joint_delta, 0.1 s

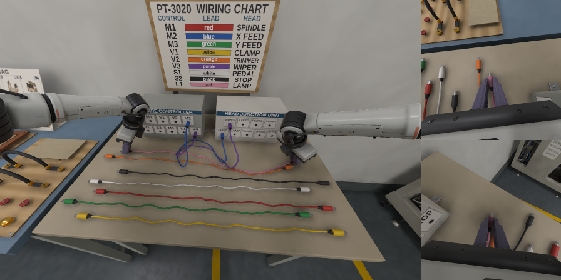R joints 102 37 -125 95 -108 78 -53, 537 -332 19, 21 -45 -87, -91 -42 0, 14. L joints 96 35 -120 72 -100 85 -50, 554 403 20, -2 50 -87, 100 4 0, 14. Torso joints 354. Base. Head 3 44. Camera 152 4 487, 72 4 -69, 5 -100 0

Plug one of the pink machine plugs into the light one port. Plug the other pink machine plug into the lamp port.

R519507508514509509482486 L527520502539494507481486 B500500500
